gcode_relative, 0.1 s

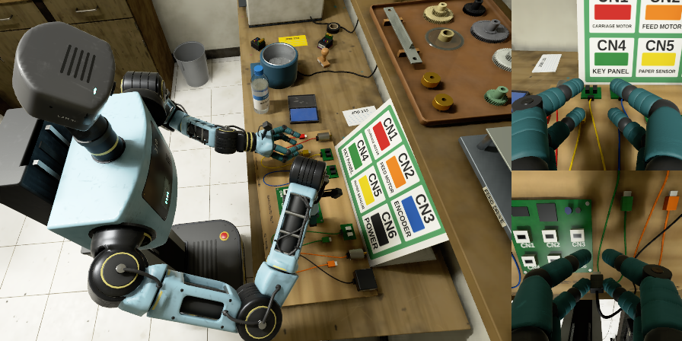R 454 -71 110, 1 -4 -100, 1 -100 4, 10, tips 19 -13 131, 19 13 131, -19 14 131, -19 -14 131. L 474 164 119, 96 0 -28, 0 -100 0, 26, tips 19 21 131, 19 -21 131, -19 -21 131, -19 21 131. Base. Camera 349 -366 879, -1 51 -86, 99 -9 -7

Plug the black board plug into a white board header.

T1 G91 G1 X-0.4 Y5.7 Z-8.8 A-0.1 B4.1 C-0.1 S9.9
